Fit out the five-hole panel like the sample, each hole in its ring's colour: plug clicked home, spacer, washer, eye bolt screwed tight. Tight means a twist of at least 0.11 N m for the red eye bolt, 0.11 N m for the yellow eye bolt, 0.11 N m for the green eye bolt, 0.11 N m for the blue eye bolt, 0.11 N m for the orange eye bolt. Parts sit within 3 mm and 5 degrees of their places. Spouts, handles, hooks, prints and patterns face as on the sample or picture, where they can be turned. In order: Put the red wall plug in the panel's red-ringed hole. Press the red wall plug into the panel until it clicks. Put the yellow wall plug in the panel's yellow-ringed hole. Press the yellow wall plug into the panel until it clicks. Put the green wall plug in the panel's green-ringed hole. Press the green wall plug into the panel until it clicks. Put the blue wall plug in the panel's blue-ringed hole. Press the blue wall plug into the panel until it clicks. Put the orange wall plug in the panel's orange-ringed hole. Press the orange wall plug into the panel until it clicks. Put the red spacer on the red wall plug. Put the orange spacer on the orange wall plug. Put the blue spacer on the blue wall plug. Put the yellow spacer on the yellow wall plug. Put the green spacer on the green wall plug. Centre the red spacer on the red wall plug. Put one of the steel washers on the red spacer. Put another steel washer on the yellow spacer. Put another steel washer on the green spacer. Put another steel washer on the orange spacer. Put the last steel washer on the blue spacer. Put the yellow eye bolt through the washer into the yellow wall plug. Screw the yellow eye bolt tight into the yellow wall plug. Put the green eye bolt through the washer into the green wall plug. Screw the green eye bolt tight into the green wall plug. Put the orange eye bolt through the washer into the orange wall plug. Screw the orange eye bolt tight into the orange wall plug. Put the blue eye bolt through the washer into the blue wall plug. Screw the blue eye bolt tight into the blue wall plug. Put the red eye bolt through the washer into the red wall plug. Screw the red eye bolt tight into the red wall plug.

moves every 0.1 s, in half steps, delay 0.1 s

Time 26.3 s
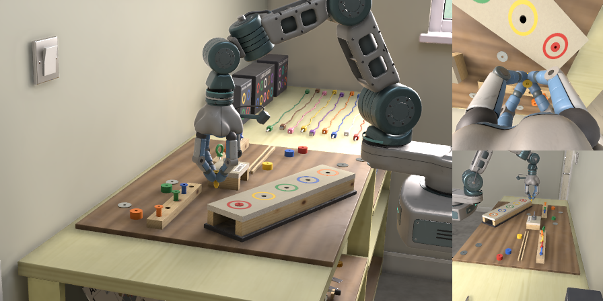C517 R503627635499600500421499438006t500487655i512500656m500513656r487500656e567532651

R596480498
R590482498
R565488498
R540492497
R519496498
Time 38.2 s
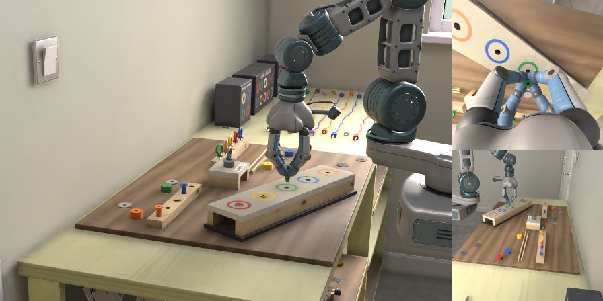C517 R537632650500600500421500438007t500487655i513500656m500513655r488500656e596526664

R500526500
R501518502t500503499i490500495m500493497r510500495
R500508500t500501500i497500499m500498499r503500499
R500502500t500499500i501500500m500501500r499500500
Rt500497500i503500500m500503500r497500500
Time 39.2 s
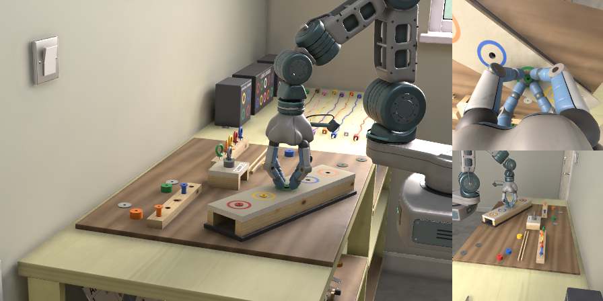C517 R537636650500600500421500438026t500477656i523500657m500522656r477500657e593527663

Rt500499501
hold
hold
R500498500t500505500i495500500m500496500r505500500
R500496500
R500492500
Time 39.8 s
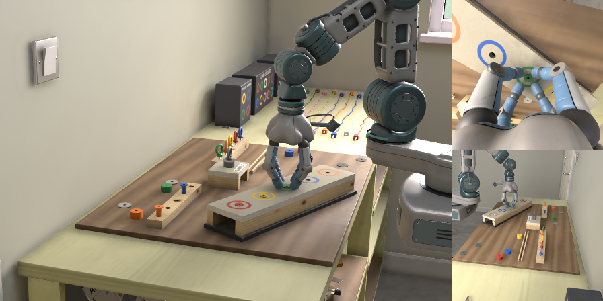C517 R537635650500600500421500438023t500479657i521500657m500522657r479500657e593526663

R500490500t500505500i495500500m500496500r505500500
R500492500t500505500i495500500m500496500r505500500
R500496500t500505500r505500500
Rt500505500i495500500m500496500r505500500
Rt500505500i495500500m500496500r505500500
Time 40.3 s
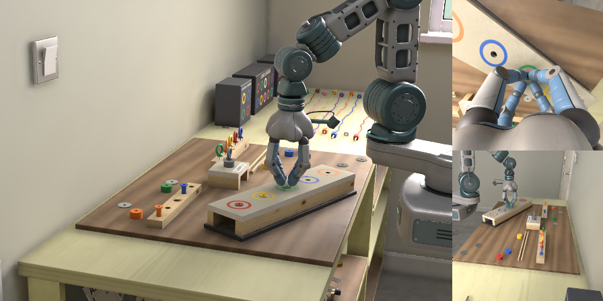C517 R537634650500600500421500438012t500486657i515500657m500517657r485500657e594526663

Rt500505500i495500500m500496500r505500500
R500502500t500505500i495500500m500496500r505500500
R500506500t500506500i495500500m500496501r506500500
R500508500i494500499m500495500r506500499
R500512500i494500499m500494500
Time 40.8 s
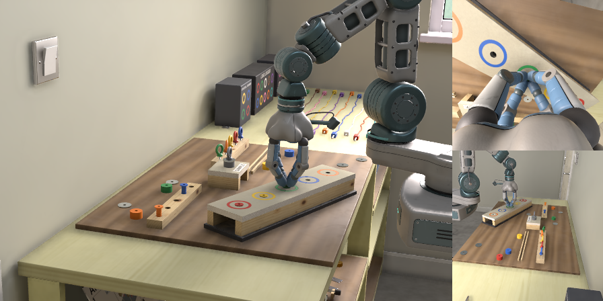C517 R537635650500600500421500438004t500490660i512500659m500513658r489500659e593526663

R502516499t500505498m500493499r506500498
R500520500t500512494i485500492m500487493r516500492
R500528500t500522487i470500480m500472481r531500480
R500532500t500530478i458500466m500460467r542500466
R500534500t500537470i451500452m500453454r550500451
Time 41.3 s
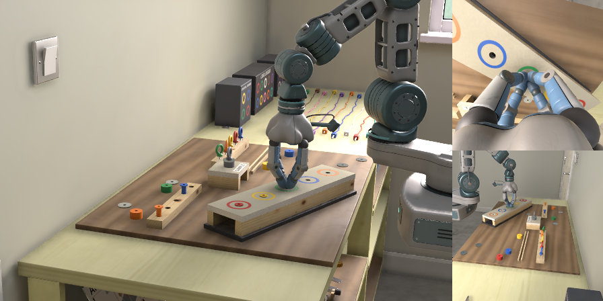C517 R537636650499600500421500438000t500491659i509500658m500510658r491500659e592526663

R500534500t500537470
hold
hold
R503524501t500532475i456500459m500458461r545500459
R501514502t500514488i476500480m500477481r524500480
R489500505t500492497i505500496m500505496r495500496
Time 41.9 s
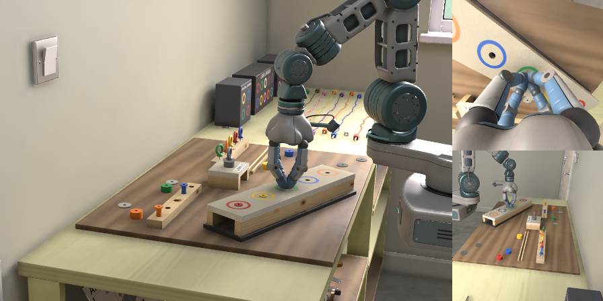C517 R537636649500600500421500438000t500492658i509500658m500510658r491500658e593527663

R472486506t500484500i516500500m500515500r484500500
R441480512t500485501
R422486516r488500502
R406496517
R398500518e420522498
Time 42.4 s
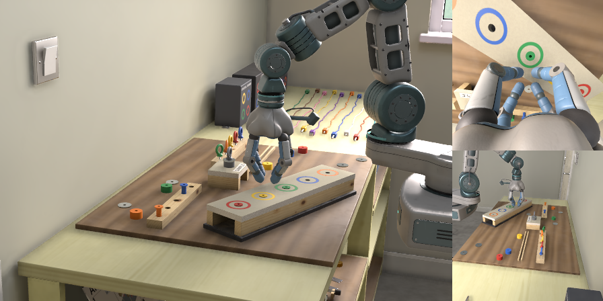C517 R521633653501600500421500438029t500475657i524500658m500524657r476500658e581528661

R398502518m500501500
R399504520
R398506518
R397506517
R402504517
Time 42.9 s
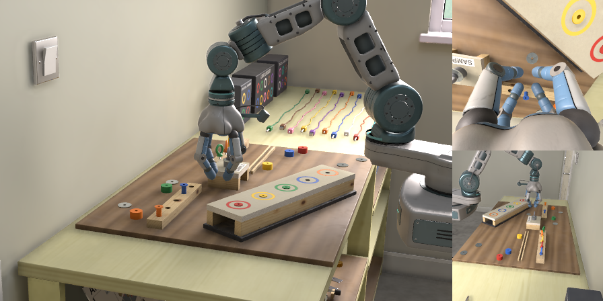C517 R494634658501600500421501438031t500475657i525500658m500525657r475500658e558538661

R410502515
R433502511
R459502506
R481500502
R495500503
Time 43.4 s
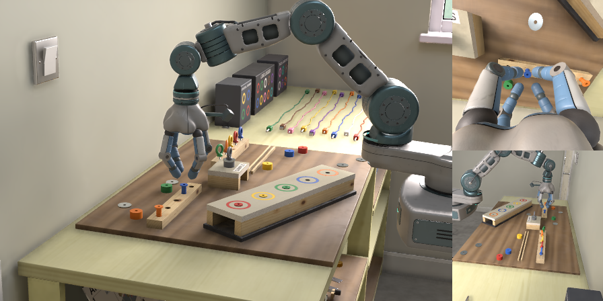C517 R478634661501600500421500438031t500475657i525500658m500525657r475500658e546547660

hold
R500500500
R500502500
R500510500
R500520500
R500532500
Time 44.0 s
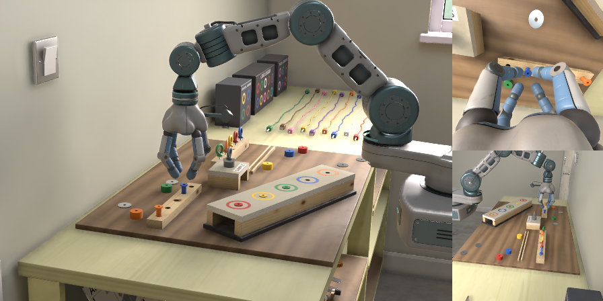C517 R478636661500600500421500438031t500475657i525500658m500525657r475500658e546547660

R500538500
R501532502
R500520500
R500508500
hold
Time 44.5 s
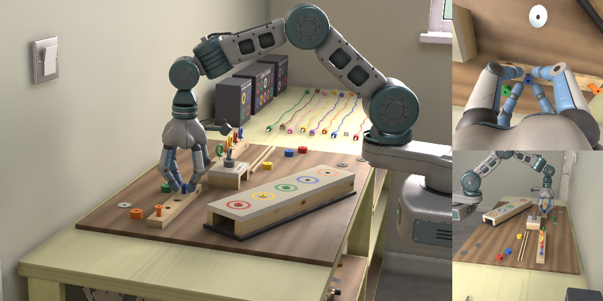C517 R478643661500600500421500438031t500475657i525500658m500525657r475500658e544549660

hold
Rt500505500i494500500m500495500r506500500
hold
Ri494500500m500495500
Rt500505500i494500500m500495500r506500500
Rt500505500i494500500m500495500r506500500
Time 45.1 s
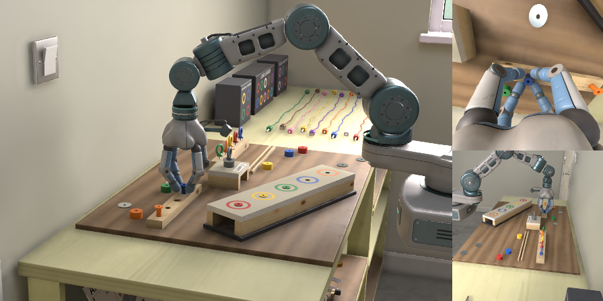C517 R478643661500600500421500438021t500480657i519500658m500520657r480500658e544549660

Rt500505500i494500500m500495500r506500500
Rt500505500i498500499m500495500r501500499
Rt500502499i495500497m500496498r505500497
Rt500505497i489500494m500490495r511500494
Rt500508494i484500491m500485491r517500491
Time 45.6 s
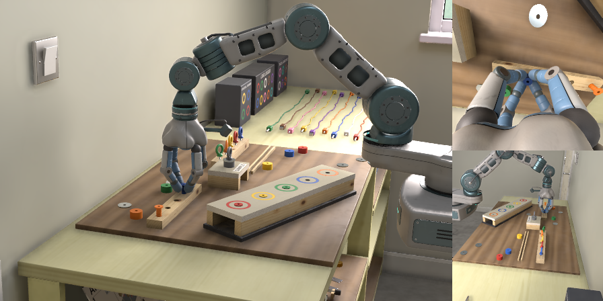C517 R478643661500600500421500438013t500485658i516500658m500516658r484500658e544549660

Rt500508495i485500492
Ri487500493
hold
hold
R500494500t500505497
R500484500
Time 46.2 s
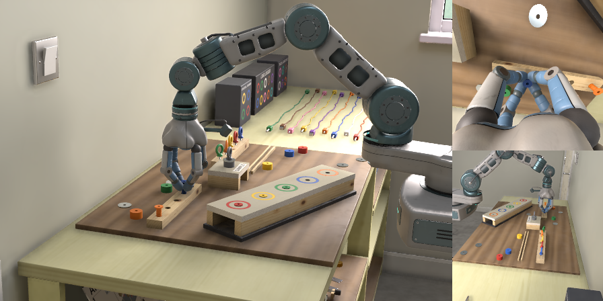C517 R478643661500600500421500438006t500487655i512500656m500512656r487500656e544549660

R503470501
R509460500
R528460503
R550466503
R572474504
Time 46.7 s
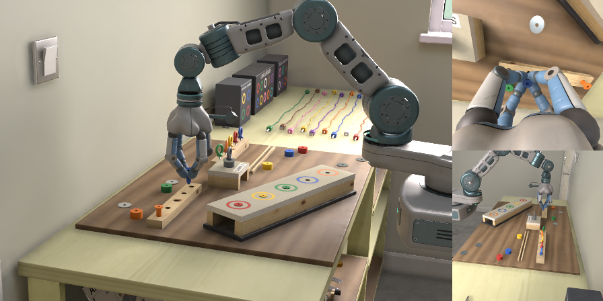C517 R484634662500600500421500438006t500487655i512500656m500512656r487500656e551543661

R590480505
R599484505
R600486507
R600486507
R599486505
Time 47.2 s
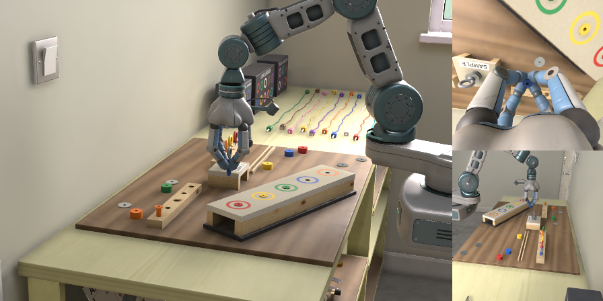C517 R509629663499600500421500438006t500487655i512500656m500512656r487500656e574531664

R599484505
R599484505e593484521
R600486507
R600486507
R595486505
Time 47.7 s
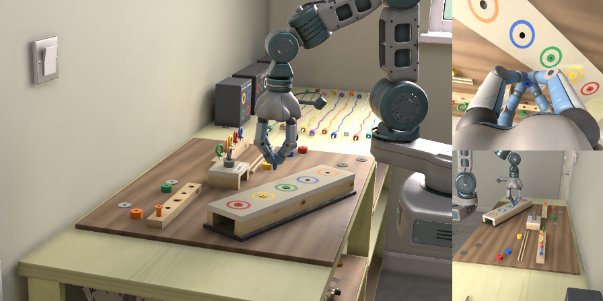C517 R536625664499600500421499438006t500487655i512500656m500512656r487500656e601526668

R586486504
R563490504e565504521
R540494501t500505499i486500493m500490495e538502520
R518498501e515500513
hold
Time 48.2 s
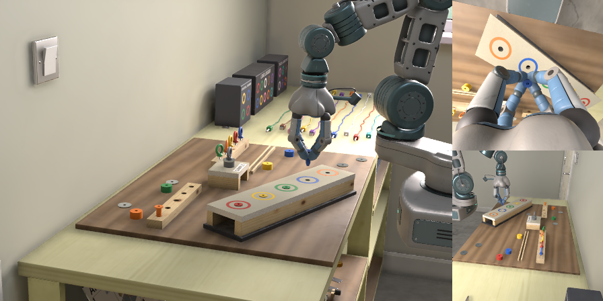C517 R551623665500600500421500438007t500487656i512500656m500512656r487500656e616527673

hold
hold
R499510498
R499522498
R497532499e478496506
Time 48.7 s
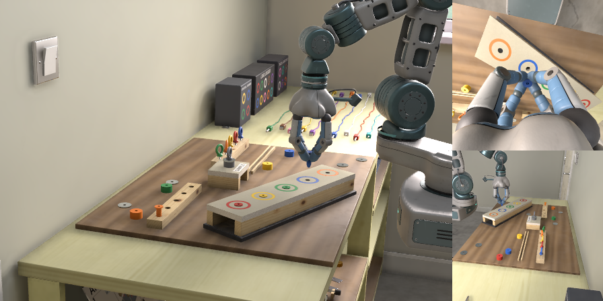C517 R551626664500600500421500438006t500487656i512500656m500513656r487500656e614527673

R499538498e473494508
R500536500e474496505
R500532500e478498504
R500526500e484500503
R500518500t500504498i489500494m500493496r510500495e490500502
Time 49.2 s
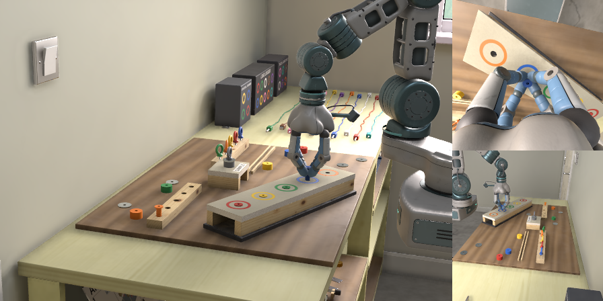C517 R551635664500600500421500438006t500487656i512500656m500513656r487500656e608526674

R500508500t500501499i496500498m500498499r504500498
Rt500499500i501500500m500501500r499500500
Rt500497500i503500500m500503500r497500500
Rt500495500i505500500m500505500r495500500
Rt500490500i511500500m500511500r490500500
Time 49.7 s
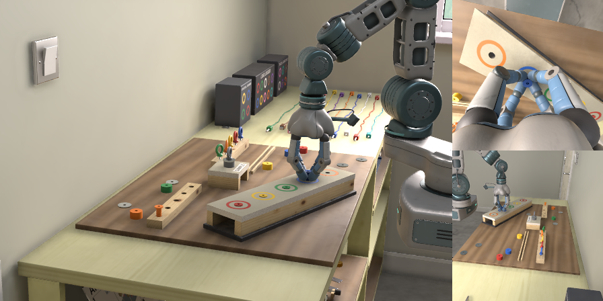C517 R551636664500600500421500438012t500484656i515500657m500515656r484500656e607526674

Rt500491501m500509501r491500501
Rt500494501m500506501
hold
hold
hold
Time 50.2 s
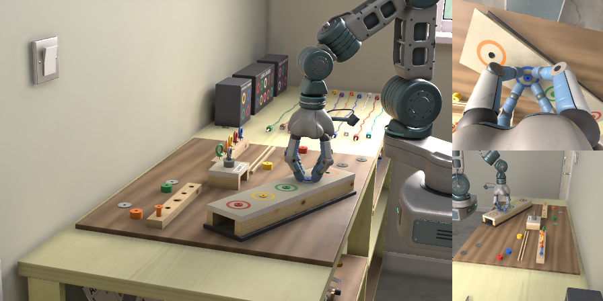C517 R551636664500600500421500438029t500476657i525500657m500524657r476500657e607526674

R500498500t500504500i497500500m500496500r504500500
R500496500t500505500
R500492500i496500500m500496500r505500500
R500492500t500505500i496500500m500496500r505500500
R500492500t500505500m500496500r505500500
Rt500505500i496500500m500496500r505500500
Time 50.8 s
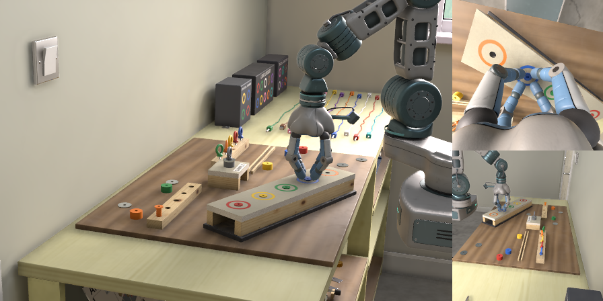C517 R551634664500600500421500438018t500482657i520500657m500519657r481500657e608526675

Rt500505500i496500500m500496500r505500500
Rt500505500m500496500r505500500
Rt500505500i496500500m500496500r505500500
R500502500t500505500i496500500m500496500r505500500
R500504500t500505500m500496501r505500500
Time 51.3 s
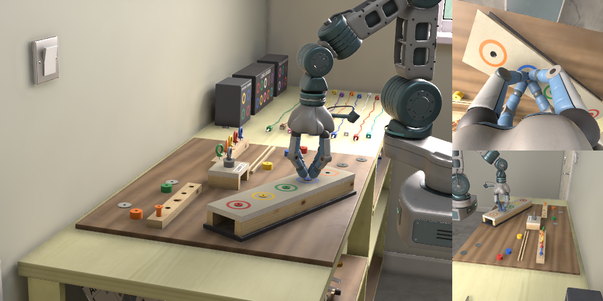C517 R551634664500600500421500438006t500489658i515500657m500514657r488500658e608526675

R500508500t500505499i496500500m500495500r506500499e494502507
R500512500t500505499i496500500m500495500r506500499
R501516502i495500500m500493499
R500520500i494500500m500494499r506500498
R501528502i493500499
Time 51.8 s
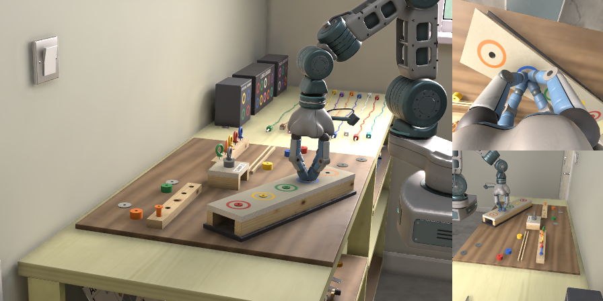C517 R551635664500600500421500438001t500491659i513500659m500511659r489500659e607527675

R501532502t500509495i489500494m500487493r513500493
R501536502t500522486i470500479m500468478r532500478
Rt500533475i456500461m500454459r547500459
Rt500536471i453500454m500451452r550500452
Rm500452453
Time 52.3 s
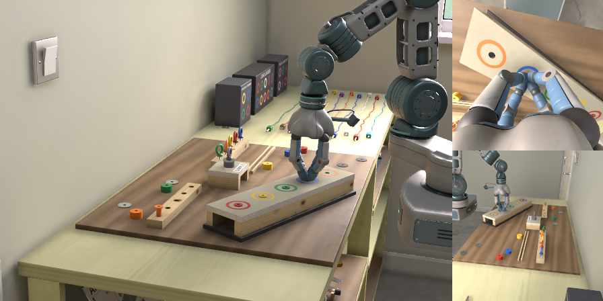C517 R551636664499600500421499438000t500492658i510500657m500509658r491500658e607527675

Ri454500456
R503532503t500535472i455500457m500453454r548500454
R503524503t500524482i466500471m500464469r537500469
R501514502t500502494i492500491m500491490r509500490
R492500497t500485500i513500500m500513499r487500499
R476484491t500484501i515500501m500516500r484500500
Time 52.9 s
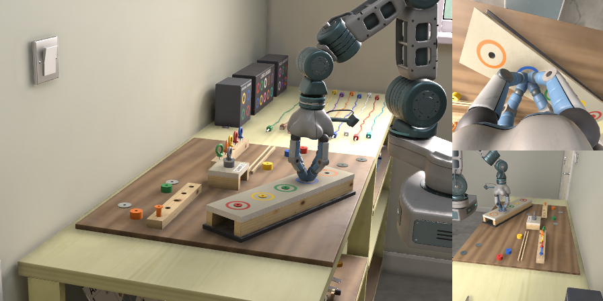C517 R550636664500600500421500438003t500489655i512500655m500510656r488500656e606527675

R450478477t500486502
R430486464
R414496458
R408500454
R408500454e419522472
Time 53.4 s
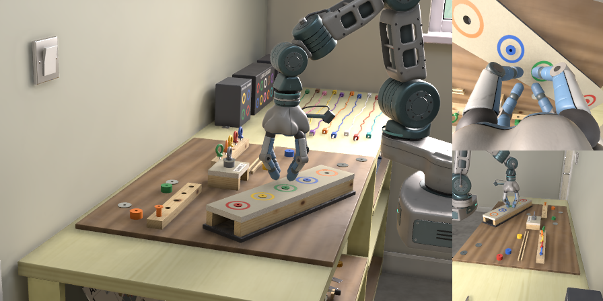C517 R531633655501600500421501438031t500475657i525500658m500525657r475500657e590529669

R408500454
R409500456
R408502452
R408502452
R408502454
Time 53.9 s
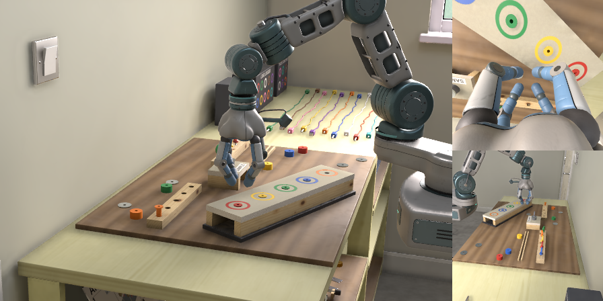C517 R506633643501600500421501438031t500475657i525500658m500525657r475500657e568537660

R407504455
R407504455
R408504454
R411504455
R414504456
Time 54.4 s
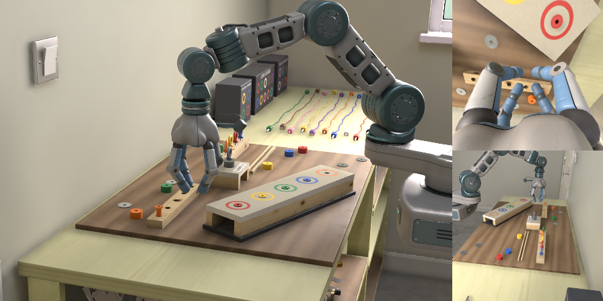C517 R481634631501600500421501438031t500475657i525500658m500525657r475500657e547549648

R420504460
R440504470
R461502483
R481500493
hold
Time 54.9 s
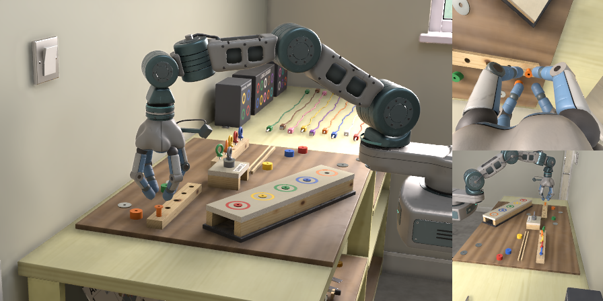C517 R467634624501600500421501438031t500475657i525500658m500525657r475500657e536559640

hold
R500498500
hold
R500502500
R500520500
R500538500
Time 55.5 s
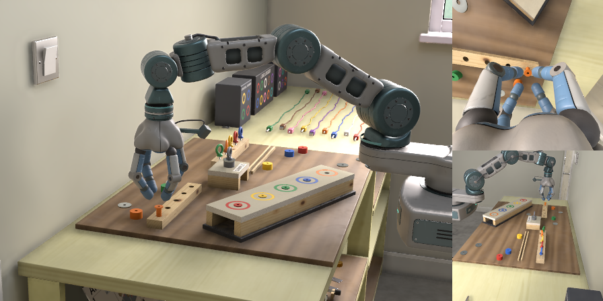C517 R467635624500600500421500438031t500475657i525500658m500525657r475500657e536559640

R500542500
R500536500
R500520500
hold
hold
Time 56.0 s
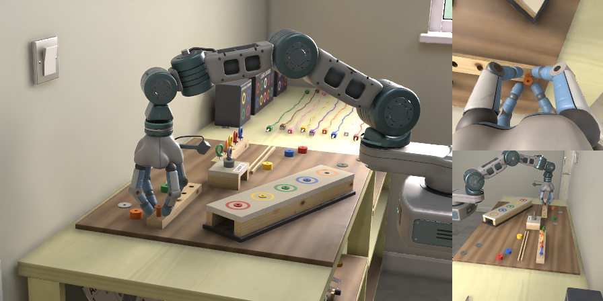C517 R466643624500600500421500438031t500475657i525500658m500525657r475500657e535562640

Rt500505500i494500500m500496500r505500500
hold
Rt500505500m500496500
Rt500505500i494500500m500496500r505500500
Rt500505500i494500500m500496500r505500500
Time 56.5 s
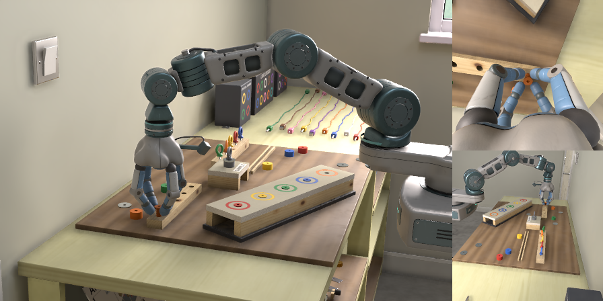C517 R466643624500600500421500438021t500481657i519500658m500521657r480500657e535562640

Rt500505500i494500500m500496500r505500500
Rt500505500i494500500m500496500r505500500
Rt500501500i499500499m500495500r500500499
Rt500503498i494500497m500496498r505500497
Rt500506496i489500494m500490495r511500494
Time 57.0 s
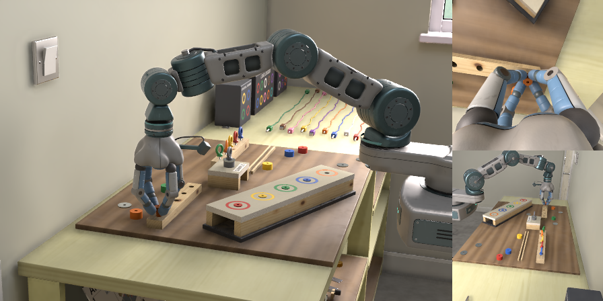C517 R466643624500600500421500438014t500485658i515500658m500517658r482500658e535562640

Rt500510494i484500491m500486492r516500492
hold
hold
Rt500506497
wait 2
R500492500
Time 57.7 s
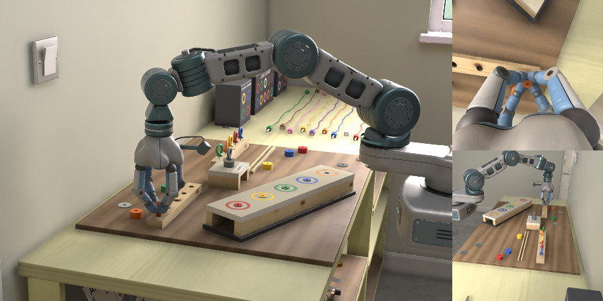C517 R467643624500600500421500438007t500488655i511500656m500513656r486500656e535562640

R501482502
R503468503
R510460507
R529462515
R550468527e545456534
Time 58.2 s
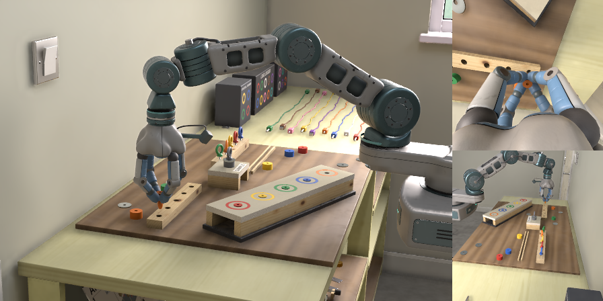C517 R469635625500600500421500438006t500488655i511500656m500513656r486500656e538556642

R570476542
R583486552
R591490553
R592490552
R592490552
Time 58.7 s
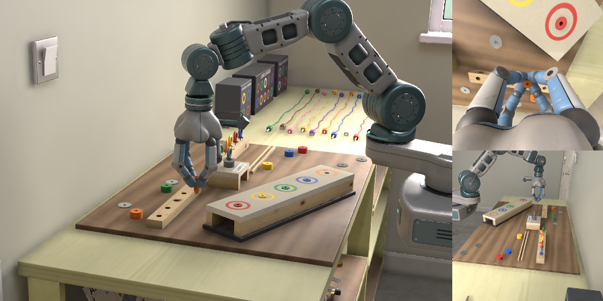C517 R491631638499600500421499438006t500488655i511500656m500513656r486500656e558542655

R591490553
R591490553
R591490553
R591488553
R591488553
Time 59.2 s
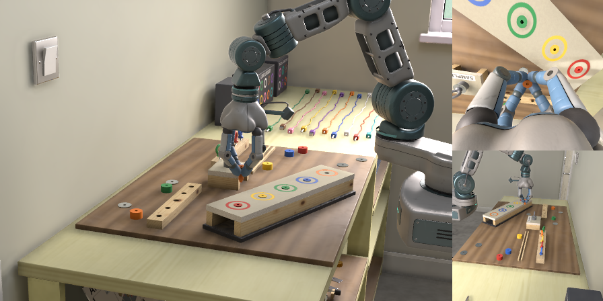C517 R516628652499600500421499438006t500488655i511500656m500513656r486500656e580532666

R591490553
R591490553
R591490553
R589490554
R589490554m500491495r513499493
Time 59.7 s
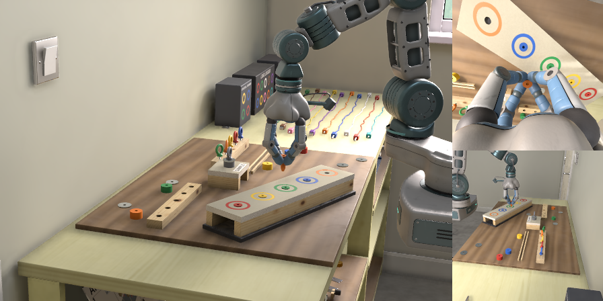C517 R541626666499600500421499438006t500488655i511500656m500513656r486500656e605527675

R588490552
R587490550
R580490545
R560494534
R537496523
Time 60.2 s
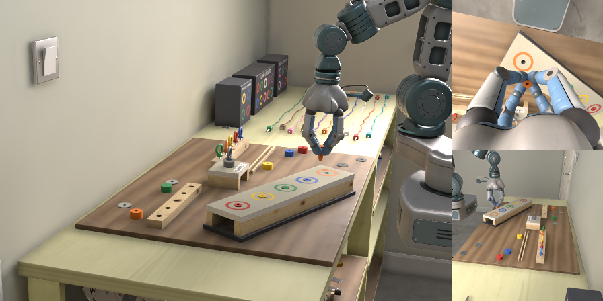C517 R563623678499600500421499438006t500488655i511500656m500513656r487500656e628527679

R516498510
hold
hold
hold
hold
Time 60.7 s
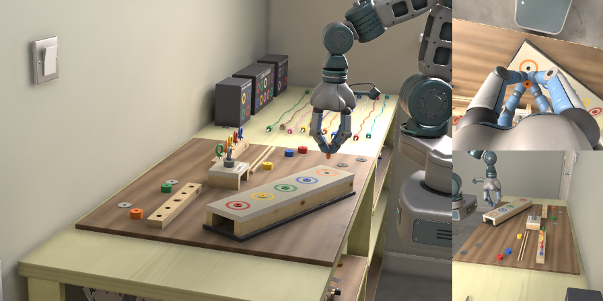C517 R565623679500600500421500438006t500488655i511500656m500513656r487500656e630527679

R499512498
R499524498
R499532498
R499536498e477496508
R499536498
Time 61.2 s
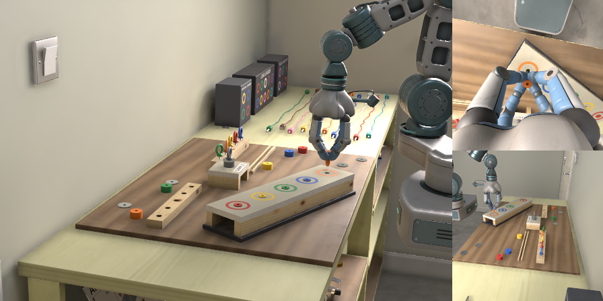C517 R564630679500600500421500438006t500488655i511500656m500513656r487500656e626526680

R502532499
R499526498
R499518498t500504498i490499495m501493497r510499495
R501510502t500501499i497500498m500498499r503500498
Rt500499500i501500500m500501500r499500500
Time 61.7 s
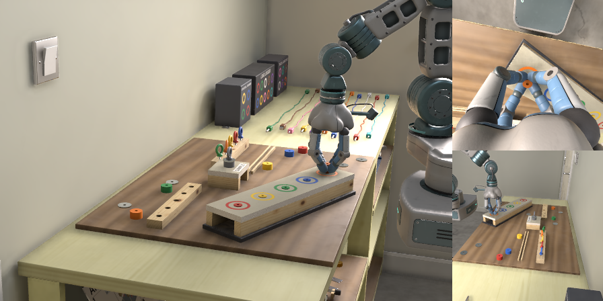C517 R565636679500600500421500438007t500488656i512500656m500514656r486500656e621526680

R500500500t500497500i503500500m500503500r497500500
Rt500495500i505500500m500505500r495500500
Rt500490501i512500501m500510501r490500501
Ri510500501m500508501r492500501
hold
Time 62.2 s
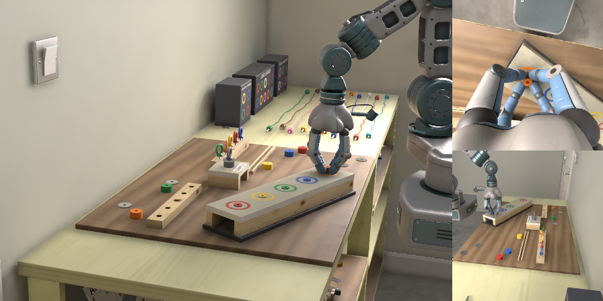C517 R565636679500600500421500438025t500478656i521500657m500522657r478500657e621526680

Rt500497501
hold
hold
R500498500t500504500i495500500m500496500r504500500
R500496500
R500492500t500505500
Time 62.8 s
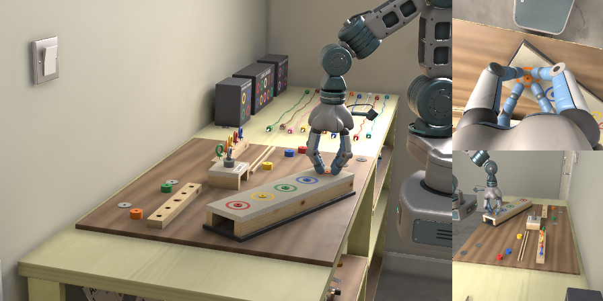C517 R565635679500600500421500438025t500478657i521500657m500522657r478500657e622526680

R498492501t500504500i495500500m500496500r504500500
R498492501t500504500i495500500m500496500r504500500
Rt500505500
Rt500505500i495500500m500496500r504500500
Rt500505500i495500500m500496500r504500500
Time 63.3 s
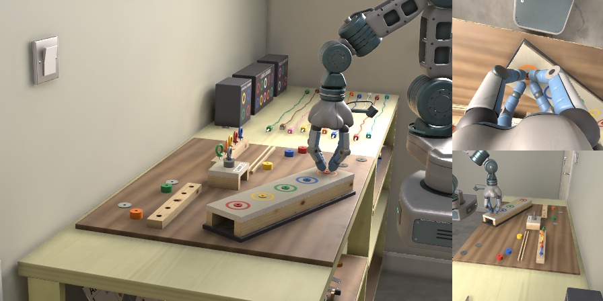C517 R564634679500600500421500438013t500485657i515500657m500517657r483500657e623526680

Rt500505500i495500500m500496500r504500500
R500502500t500505500i495500500m500496500r504500500
R500504500t500505500i495500500m500496500r504500500
R500508500t500506499i494500499m500496500r504500500
R500512500t500506499i494500499m500495500r505500500
